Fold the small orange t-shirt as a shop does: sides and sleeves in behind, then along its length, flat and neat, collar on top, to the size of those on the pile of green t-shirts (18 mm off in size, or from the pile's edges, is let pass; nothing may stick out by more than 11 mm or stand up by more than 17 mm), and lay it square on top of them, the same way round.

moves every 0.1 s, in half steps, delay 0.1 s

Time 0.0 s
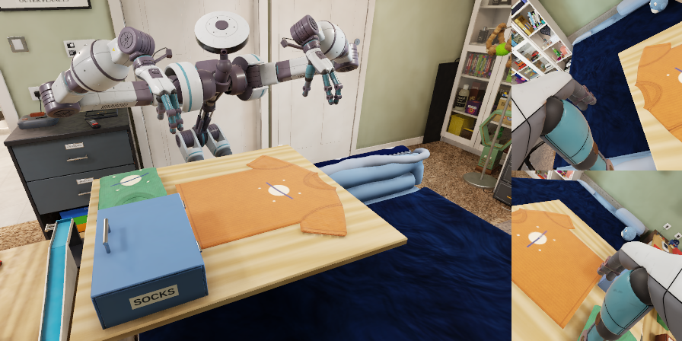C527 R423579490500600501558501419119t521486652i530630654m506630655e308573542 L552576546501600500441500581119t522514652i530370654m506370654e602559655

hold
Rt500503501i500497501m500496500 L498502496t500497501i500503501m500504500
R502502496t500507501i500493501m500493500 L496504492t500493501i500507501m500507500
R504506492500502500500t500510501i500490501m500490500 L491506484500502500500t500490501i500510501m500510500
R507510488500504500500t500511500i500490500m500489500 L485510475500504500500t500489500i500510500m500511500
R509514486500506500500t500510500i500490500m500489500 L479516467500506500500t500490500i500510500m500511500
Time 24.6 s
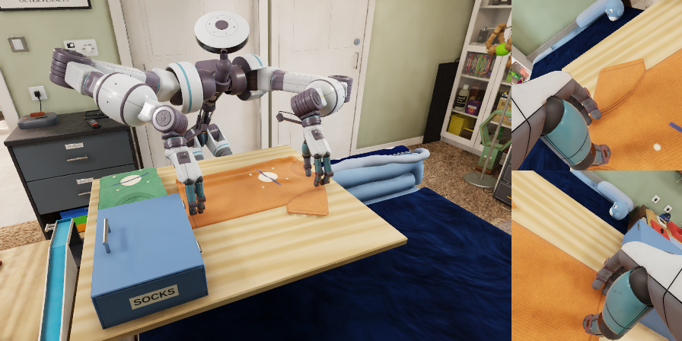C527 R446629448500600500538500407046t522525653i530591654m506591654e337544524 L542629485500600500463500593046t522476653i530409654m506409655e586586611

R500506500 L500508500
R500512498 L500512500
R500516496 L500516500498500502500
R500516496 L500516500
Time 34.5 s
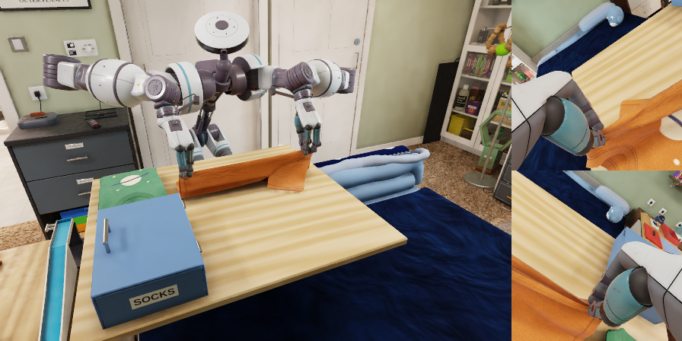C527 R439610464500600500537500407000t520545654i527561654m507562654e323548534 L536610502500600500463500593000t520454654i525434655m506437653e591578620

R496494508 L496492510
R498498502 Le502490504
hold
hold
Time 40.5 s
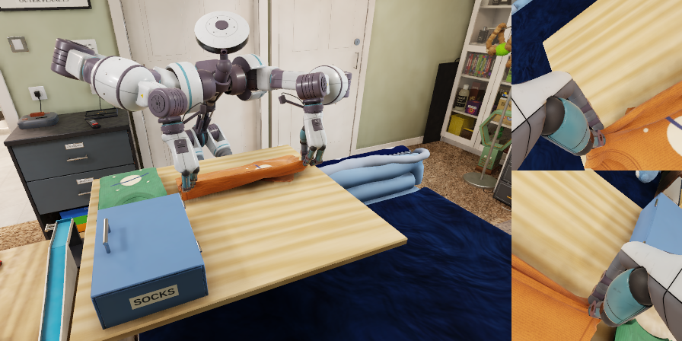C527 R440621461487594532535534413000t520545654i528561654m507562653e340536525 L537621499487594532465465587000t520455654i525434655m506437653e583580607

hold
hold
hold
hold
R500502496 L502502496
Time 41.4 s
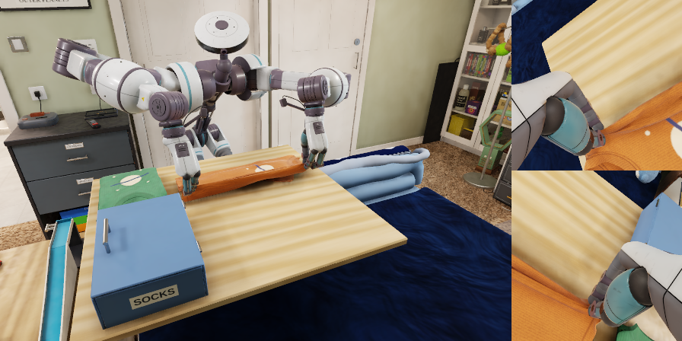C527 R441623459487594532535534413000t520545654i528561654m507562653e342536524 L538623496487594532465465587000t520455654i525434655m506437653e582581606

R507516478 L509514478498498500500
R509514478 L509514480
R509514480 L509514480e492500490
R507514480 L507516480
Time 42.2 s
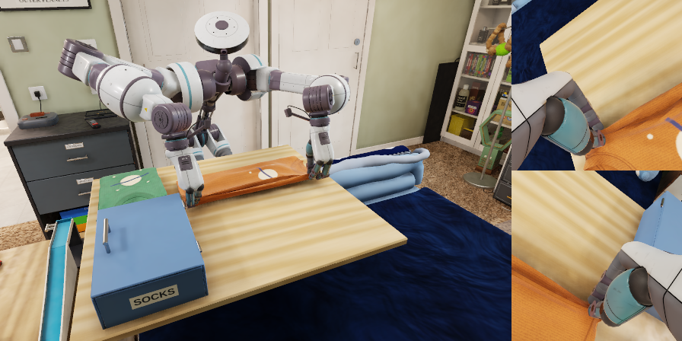C527 R444629451488594532535534413000t520545654i528561654m507562653e350537520 L541628488487594532465466587000t520455654i525434655m506437653e578583602

hold
hold
hold
hold
R500500500494500500500t504528489i501483493m500495497 L500502502496500498500t504471489i503520492m500505497
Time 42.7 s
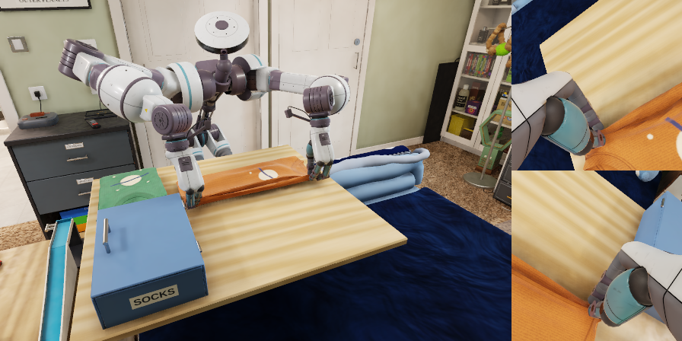C527 R445629450488594532535534413000t520545654i528561654m507562653e350537519 L541629488487594531465466587000t520455654i525434655m506437653e578583601

R500500500490498498500t503512495i502499499m499507500 L500502502490500496500t503488495i503505497m500493500
R500500504486498495500t501488500i502519502m499524502 L500500504488502493500t501512499i504484500m500483500
R498500504486500493500t501478501i501534501m500530502 L500498504486500495500t501524500i503475500m500478501
R500498502486500493500t501476502m500522501 L500498502486500495500t500526501i503477500m500483501
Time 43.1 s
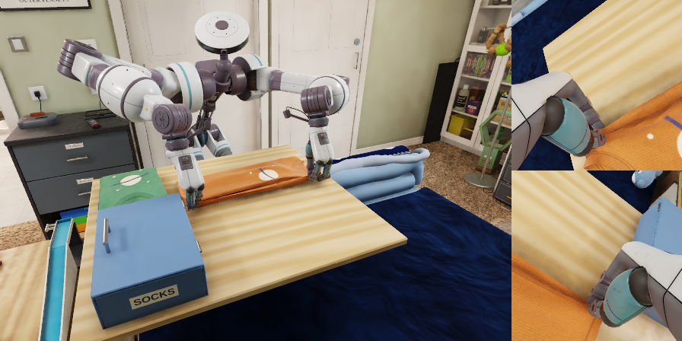C527 R445629450489596526536528411000t520548652i530563655m506571654e348537520 L541629488490596526464472589003t521454653i528431655m506430653e580584603

R500498500488500495500t500485500i500517499m500510499 L498498500486500495500t500515500i502484499m500485501
R500496500486500495500 L500498500486500495500t500504500i501494500
R500498500486500493500i499502500m500501500 L502498500488500495500i500498500
R500496502488500495500 L500496500490500496500t500499500e508494510
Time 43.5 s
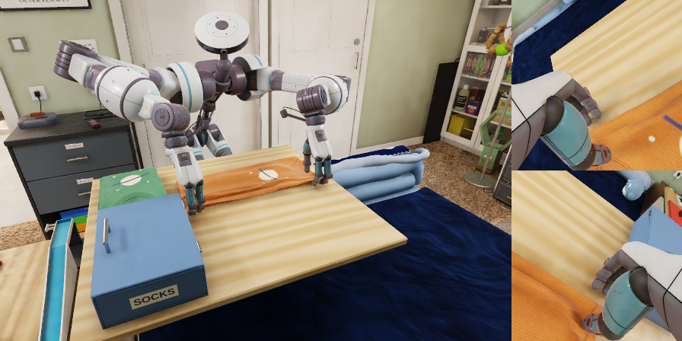C527 R445629450493598516537518409048t521524653i530592655m506593654e343538523 L541629488494598516463483591050t521478653i530407654m506408654e583585607

R502494502492500496500i500501500e484510505 L498494500490500496500
R502492500492500496500 L500492500490500496500
R500494498492500496500 L500492500492500498500
R500486498492500498500 L500486498492500498500
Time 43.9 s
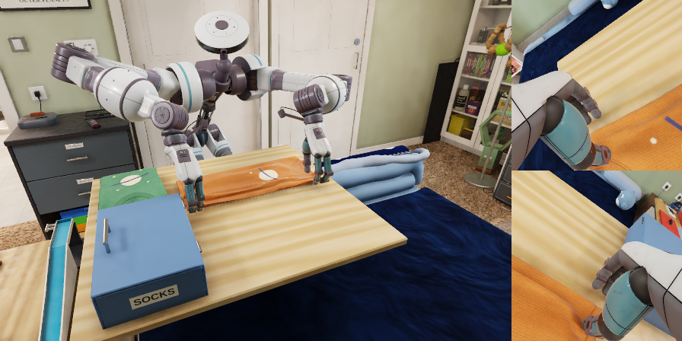C527 R445628450496600509537510408050t521523653i530593655m506593655e339540524 L541628487497600509463491592050t521477653i530407655m506407654e585584610

R500480500494500498500 L500480498494500498500
R500472500 L500472500496500498500
R500466502496500498500 L500466502496500498500
R498460504496500498500 L498460504496500498500
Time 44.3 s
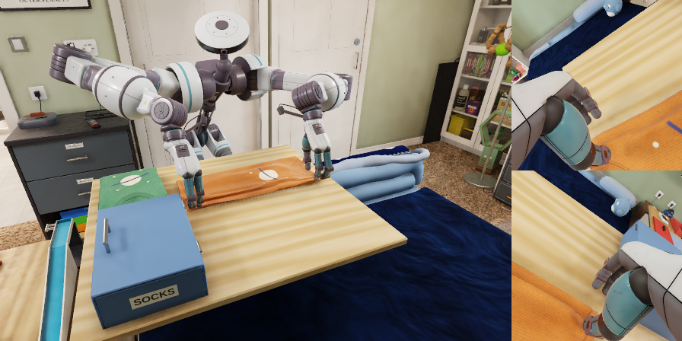C527 R445624449498600505537505407050t521523653i530593655m506593655e337540526 L541624487499600505463495593050t521477653i530407655m506407654e585583611

R498456508496500500500 L498458506496500498500e504476506
R495456512496500500500 L495454512496500500500e506474510
R495458514496500498500 L495458516496500500500e507480512
R496474510 L495474512e504488506
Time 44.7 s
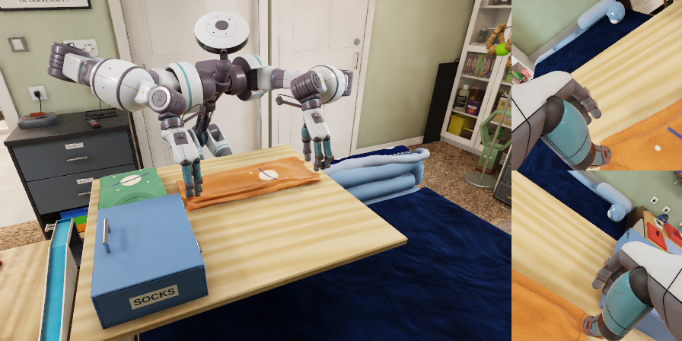C527 R445615451499600501537502407050t521523653i530593655m506593655e334539528 L541615488500600501463499593050t521477653i530407655m506407654e586579612

hold
hold
hold
hold
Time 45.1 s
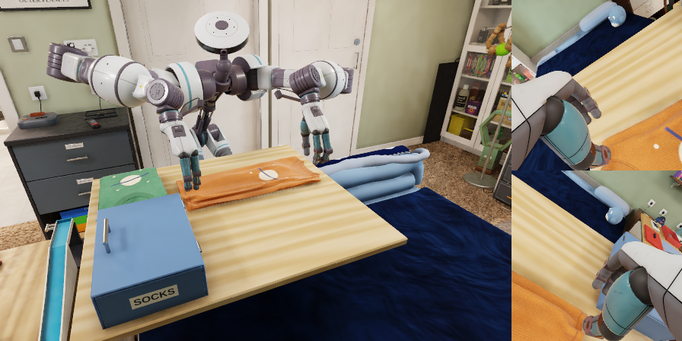C527 R444612452500600500537500407050t521523653i530593655m506593655e332540530 L540611489500600500463500593050t521477653i530407655m506407654e587577613

R500498502498500500500
hold
hold
L500500500
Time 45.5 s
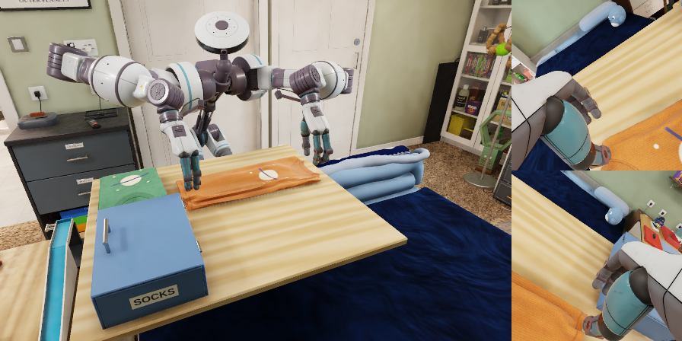C527 R444611452500600500537500407050t521523653i530593655m506593655e332540530 L540611490500600500463500593050t521477653i530407655m506407654e587577613

hold
hold
R502498500500498500500 L498498504500498500500
R506498500500494500500 L496498508500496500500
R510498502502490500500 L491498512500494500500
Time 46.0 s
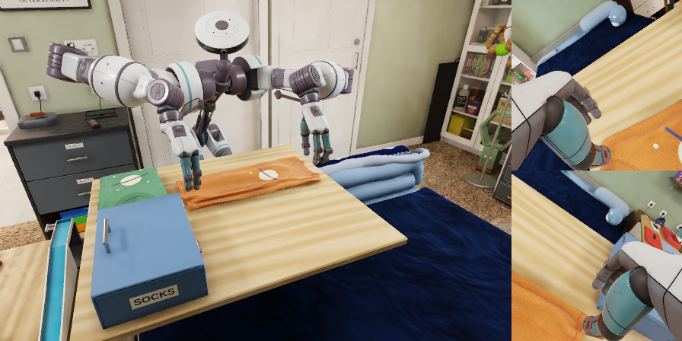C527 R444611452500600500538500408050t521523653i530593655m506593655e332540530 L540611490500600500462500592050t521477653i530407655m506407654e587577613

R514496505502486500500 L487496517500490500500
R520494505500480498500 L483496523500486500500
R524494507500476498500 L479494529498484500500
R528496507502472498500 L475496531500480500500
